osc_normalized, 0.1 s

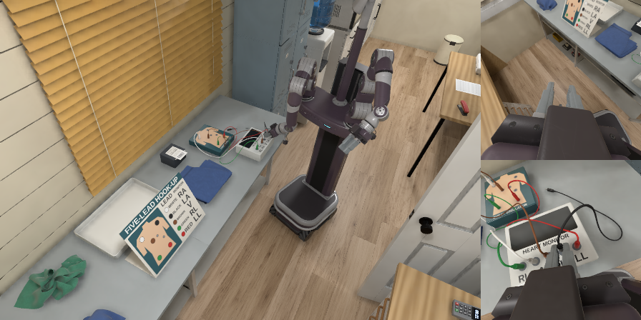R 301 -248 899, 10 -70 -71, -99 -13 -2, 11. L 430 326 1255, 70 -18 -69, -45 -86 -23, 28. Base. Camera 1555 780 2253, -50 -50 -70, -73 68 4

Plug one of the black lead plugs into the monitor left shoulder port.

[0.000, 0.000, -0.016, 0.000, 0.000, 0.000, 1.00, 0.000, 0.000, 0.000, 0.000, 0.000, 0.000, 0.41, 0.000, 0.000, 0.000]
